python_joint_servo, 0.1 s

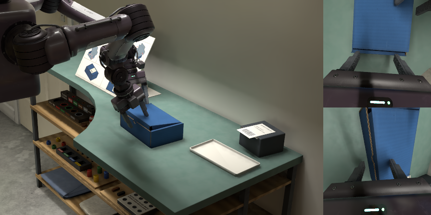R joints 101 7 -127 95 -53 -17 88, 518 -15 79, 42 0 -91, 91 -1 42, 62. L joints 94 26 -124 69 -42 29 52, 589 117 76, 0 -39 -92, -100 1 0, 86. Torso joints 782. Base. Camera -408 -1536 901, 51 76 -40, 83 -55 3
right.servo_j([1.761, 0.116, -2.214, 1.660, -0.919, -0.293, 1.531])
right.gripper.move(0.062)
left.servo_j([1.636, 0.456, -2.164, 1.210, -0.729, 0.504, 0.914])
left.gripper.move(0.086)
torso.move(0.782)
base.move(0.000, 0.000, 0.000)

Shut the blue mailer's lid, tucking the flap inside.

right.servo_j([1.740, 0.109, -2.223, 1.639, -0.907, -0.297, 1.520])
left.servo_j([1.619, 0.439, -2.172, 1.191, -0.729, 0.495, 0.921])
torso.move(0.781)
